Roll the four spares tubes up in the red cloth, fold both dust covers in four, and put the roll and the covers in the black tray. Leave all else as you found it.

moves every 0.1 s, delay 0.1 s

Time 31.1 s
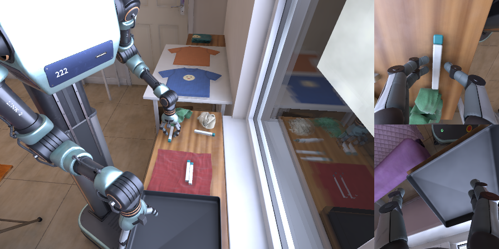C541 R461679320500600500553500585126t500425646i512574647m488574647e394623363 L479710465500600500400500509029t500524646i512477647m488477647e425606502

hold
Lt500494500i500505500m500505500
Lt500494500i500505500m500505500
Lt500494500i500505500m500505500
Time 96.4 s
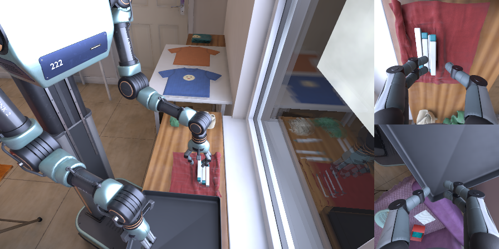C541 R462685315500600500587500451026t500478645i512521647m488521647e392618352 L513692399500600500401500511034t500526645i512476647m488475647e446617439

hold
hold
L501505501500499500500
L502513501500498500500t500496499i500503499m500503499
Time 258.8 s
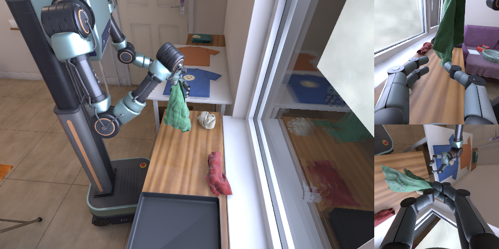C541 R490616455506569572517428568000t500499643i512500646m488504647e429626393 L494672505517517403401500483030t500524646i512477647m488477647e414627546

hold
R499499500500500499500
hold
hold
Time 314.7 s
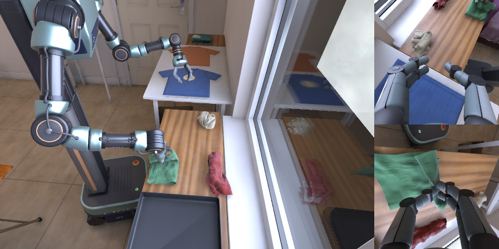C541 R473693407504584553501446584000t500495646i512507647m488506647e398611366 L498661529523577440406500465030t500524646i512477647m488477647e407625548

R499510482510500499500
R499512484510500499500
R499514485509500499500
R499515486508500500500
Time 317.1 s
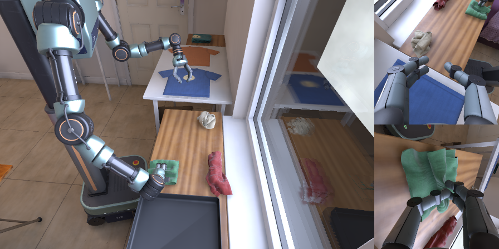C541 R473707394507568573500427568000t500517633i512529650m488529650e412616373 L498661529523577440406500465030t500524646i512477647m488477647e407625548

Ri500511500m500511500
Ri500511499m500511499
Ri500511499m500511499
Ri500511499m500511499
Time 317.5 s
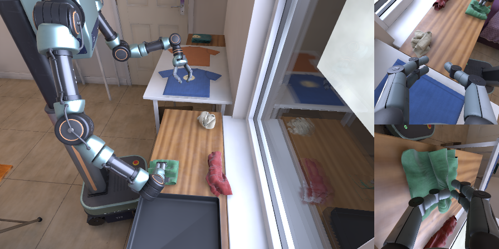C541 R473707394507568573500427568006t500517633i512540649m488540649e412616373 L498661529523577440406500465030t500524646i512477647m488477647e407625548

Ri500511498m500511498
R499498500499500500500i500510498m500511498
R499491501494500501500i500507498
R499483502489500501500m500505499
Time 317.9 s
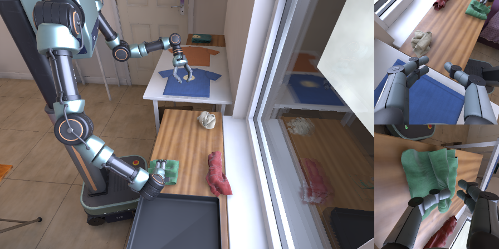C541 R473705394506572569501431572019t500517633i512553647m488552647e409615371 L498661528522577440406500465030t500524646i512477647m488477647e407625548

R498481504487500500500
R498483504486500500500i500501500
R499486504486500501500
R500487505485500501500
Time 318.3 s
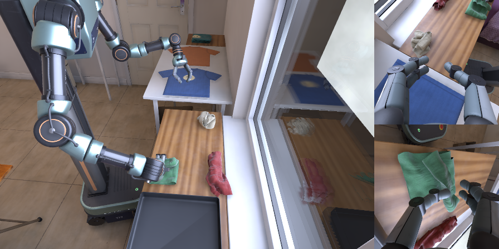C541 R473699395505584554501446584020t500516633i512554647m488554647e401610365 L497661528523577440406500465030t500524646i512477647m488477647e407625548

R500489505485500501500
R500490504485500501500
R499492504484500501500
R499494504484500501500
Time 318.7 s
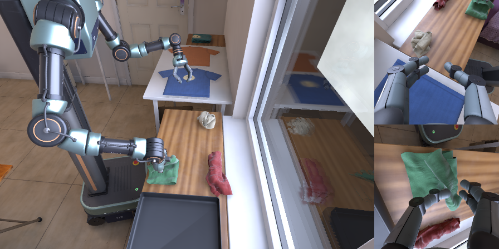C541 R473695397503594533502467594020t500517633i512554647m488554647e398610365 L498661529523577440406500465030t500524646i512477647m488477647e407625548

R500497502489500501500
R500498501
hold
hold
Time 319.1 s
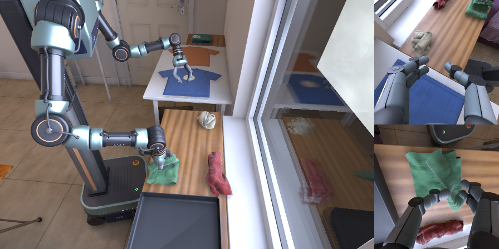C541 R473695397502597524502476597020t500517633i512554647m488554647e398612367 L498661529522577440406500465030t500524646i512477647m488477647e407625548

hold
hold
hold
R499499501497500500500t500485507i500477500m500477500
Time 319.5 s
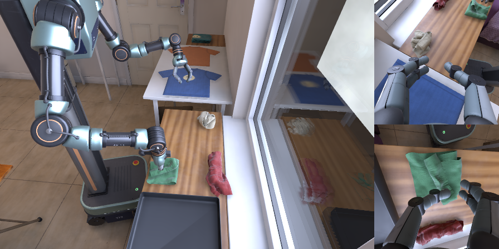C541 R473695397502597523502476597020t500516633i512554647m488553647e398612367 L498661529523577440406500465030t500524646i512477647m488477647e407625548

R499499502493500500500t500453513i500486500m500486500
R499499504489500500500t500439512i500498500m500498500
R499498505486500501500t500453506
R499498505484500501500t500473500
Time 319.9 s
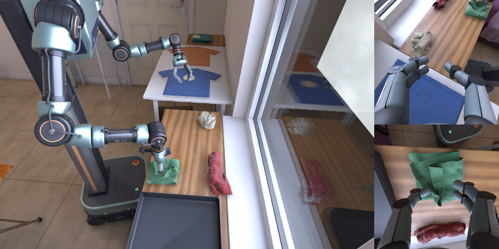C541 R473695398501600509502491600066t500462648i512545647m488545647e397617374 L498661528523577440406500465030t500524646i512477647m488477647e407625548

R500498504484500501500
R500499504484500501500t500495498
R499499504484500501500
R499499504484500501500
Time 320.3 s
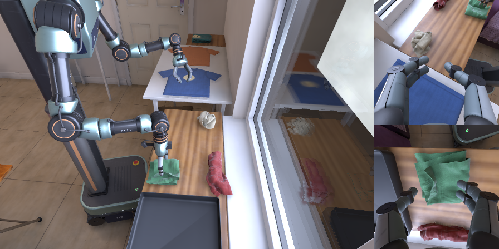C541 R473695399498598483502517598079t500451646i512548647m488548647e397625389 L498661529523577440406500465030t500524646i512477647m488477647e407625548

R499499504484500501500
R499499504487500500500
R499499503491500500500
R499499500495500500500
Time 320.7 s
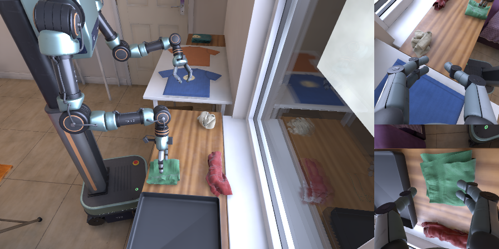C541 R473694400497594467502533594080t500451646i512548647m488548647e397629403 L498661529523577440406500465030t500524646i512477647m488477647e407625548

hold
hold
hold
R500497501502502501500t500505500i500497500m500497500 L499500501501503498500
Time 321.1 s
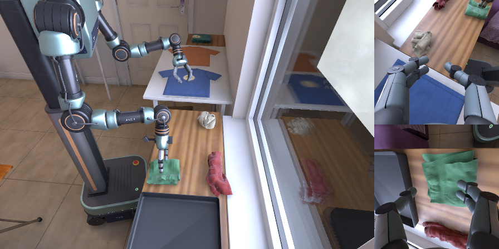C541 R473694400497594466502534594080t500451646i512548647m488548647e397629404 L498661529523577440406500465030t500524646i512477647m488477647e407625548

R500495502503504502500t500513500i500489500m500489500 L499501502501507496500
R500493503505506503500m500489500 L499502503502512495500
R500491504506508504500i500489500m500488500 L498502503502515494500
R500490505507510504500t500511500i500488500m500488500 L498502503502516493500
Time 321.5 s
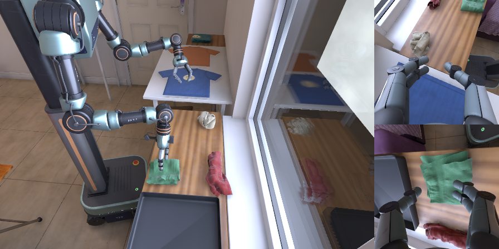C541 R473692401490596473509528596058t500463646i512537647m488537647e401629401 L497663530518577438402508481030t500524646i512477647m488477647e409624549

R500491506508510504500t500511500i500488500m500488500 L498502503503516492500
R500491507508509504500t500506499i500495499m500496499 L498503504503516492500
R500491508507509504500t500503499i500497499m500497499 L497503504503516493500
R500491508507510504500t500505499i500495499m500496499 L498503504503516493500
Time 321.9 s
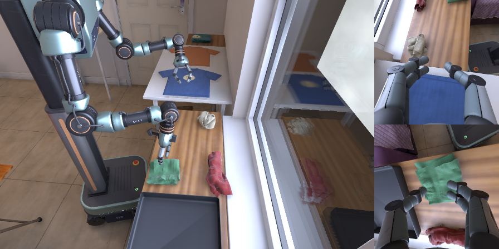C541 R473688405481597488524517596039t500472645i512528646m488528646e406628396 L497664531511577438403521509030t500524646i512477647m488477647e412622550

R501491509508510504500t500513497i500490498m500490498 L498503504502515493500
R501491509508510505500t500501500i500499500m500499500 L498503503502515493500
R500492510508511505500t500507498i500494499m500494499 L498503503503515493500
R500493510508511504500t500494502i500503501m500503501 L497503503503514493500
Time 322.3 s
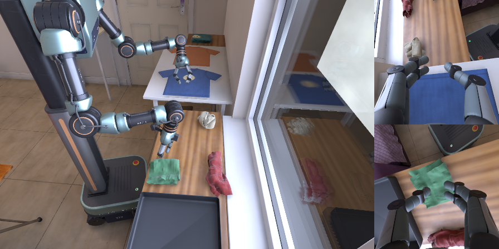C541 R474685409474597501536509593028t500478644i512523646m488523646e411626392 L496666533506578438409529529030t500524646i512477647m488477647e415621551

R500493511509510504500 L497503504503514493500
R500492511509511505500 L497503504502515493500
R501493511509511505500 L498503504502515494500
R501494512508511505500 L498503504503514494500
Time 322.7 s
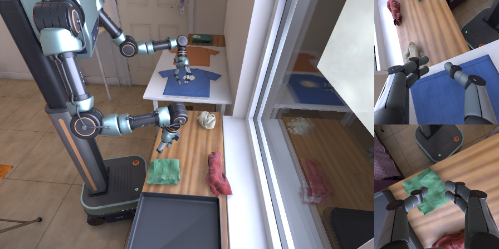C541 R474682414470594518550500586034t500474646i512524646m488525646e414624389 L495668535500580440421537549030t500524646i512477647m488477647e418619551

R500493512508511505500 L498503504503514493500
R499493513509511505500 L497503503502514493500
R500494514510512504500 L496503503502514494500
R500494515509512505500 L496504504503514494500
